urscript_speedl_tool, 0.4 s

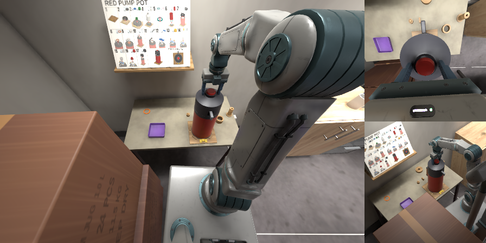R 148 423 492, 0 100 0, 100 0 5, 71. Base. Head 2 54. Camera 1513, 0 81 58, 100 0 0

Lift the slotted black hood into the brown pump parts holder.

speedl(in_tool([0.000, 0.000, -0.011, 0.00, 0.00, 0.00]), a=5)
rq_move(149)
set_base([0.000, 0.000, 0.000])
set_head([0.00, 0.00])
